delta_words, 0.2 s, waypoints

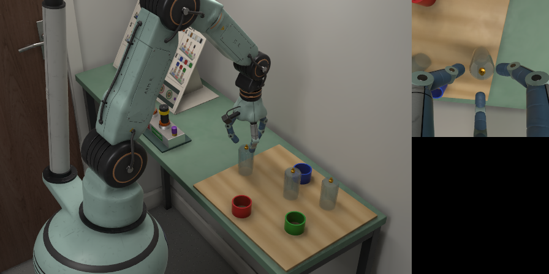R 111 1021 1379, 0 100 -1, -21 1 98, 54, tips 0 -35 146, 31 17 146, -31 18 146. Base. Camera 1991, -1 59 81, 100 1 0

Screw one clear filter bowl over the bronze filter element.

R left 4 down 13 near 1 open 1t500500500i500500500m500501500 B500500500
